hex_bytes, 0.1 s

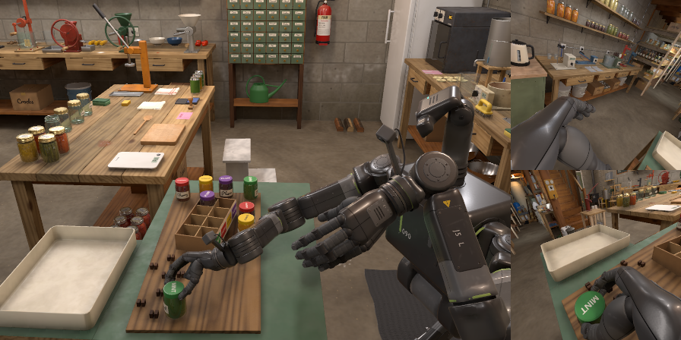R -207 765 884, -56 71 -42, -60 0 80, 48, tips 14 15 124, 24 78 125, 6 77 125, -10 40 61, -21 40 55. L 99 426 636, -73 59 34, 46 5 89, 96, tips 15 12 123, 21 -106 124, 4 -106 125, -13 -107 122, -28 -104 102. Base. Camera 871, 0 43 90, 100 0 0

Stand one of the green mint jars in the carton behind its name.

889845739800800800A848008008008008008008008008008008008008008008007FF8037FB800800800000800800800800800800800800800800800800800800800800800800
